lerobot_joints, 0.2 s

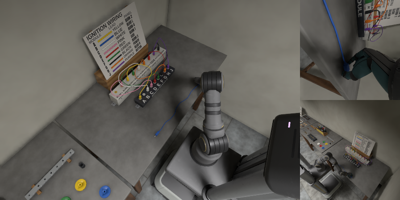R joints 41 41 -28 115 -50 -37 -6, 301 -441 873, -4 -59 -80, 100 -7 0, 16, tips 12 19 104, 13 60 106, 6 36 62. Torso joints 579. Base. Camera 136 379 1873, 31 -43 -85, -81 -59 1
{"j1.pos": 41.3, "j2.pos": 41.0, "j3.pos": -28.1, "j4.pos": 114.6, "j5.pos": -50.1, "j6.pos": -36.9, "j7.pos": -6.0, "grip.pos": 20, "thumb_x.pos": 12.4, "thumb_y.pos": 19.4, "thumb_z.pos": 104.3, "index_x.pos": 12.9, "index_y.pos": 59.6, "index_z.pos": 105.5, "middle_x.pos": 5.6, "middle_y.pos": 36.0, "middle_z.pos": 62.0, "t1.pos": 578.9, "forward.pos": 0.0, "left.pos": 0.0, "turn_left.pos": 0.0}

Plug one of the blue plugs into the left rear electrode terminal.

{"j1.pos": 41.4, "j2.pos": 41.0, "j3.pos": -28.1, "j4.pos": 114.5, "j5.pos": -50.4, "j6.pos": -36.8, "j7.pos": -5.9, "grip.pos": 19, "thumb_x.pos": 12.4, "thumb_y.pos": 19.4, "thumb_z.pos": 104.3, "index_x.pos": 12.8, "index_y.pos": 59.3, "index_z.pos": 105.5, "middle_x.pos": 4.8, "middle_y.pos": 35.8, "middle_z.pos": 62.4, "t1.pos": 578.9, "forward.pos": 0.0, "left.pos": -0.2, "turn_left.pos": 0.0}
